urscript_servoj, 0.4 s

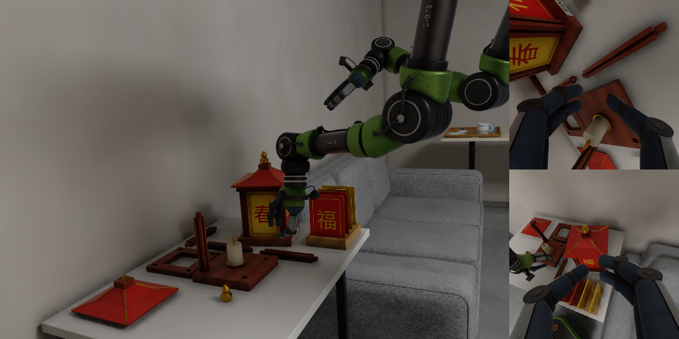R joints 0 14 105 64 -106 53, 600 -47 1216, 54 54 -64, 71 -71 0, 13, tips 0 -16 145, 12 14 146, -12 14 146. L joints 2 4 78 -11 -89 -14, 545 254 906, 53 1 -85, -81 27 -51, 30, tips 0 24 145, 12 -23 147, -12 -23 147. Torso joints 841. Base. Camera -312 1000 1299, 77 -61 -19, -63 -77 -8
servoj([-0.0052, 0.2451, 1.8304, 1.1255, -1.8419, 0.9261]) # right
rq_move(229) # right
set_thumb([0.000, -0.016, 0.145]) # right
set_index([0.012, 0.014, 0.146]) # right
set_middle([-0.012, 0.014, 0.146]) # right
servoj([0.0291, 0.0754, 1.3696, -0.1881, -1.5550, -0.2359]) # left
rq_move(194) # left
set_thumb([0.000, 0.024, 0.145]) # left
set_index([0.012, -0.023, 0.147]) # left
set_middle([-0.012, -0.023, 0.147]) # left
set_torso([0.841])
set_base([0.000, 0.000, 0.0000])

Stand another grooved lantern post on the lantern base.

rq_move(228) # right
set_index([0.012, 0.015, 0.147]) # right
set_middle([-0.012, 0.015, 0.147]) # right
servoj([-0.1238, 0.1494, 1.2621, -0.4760, -1.6497, -0.5872]) # left
rq_move(193) # left
set_thumb([0.000, 0.025, 0.146]) # left
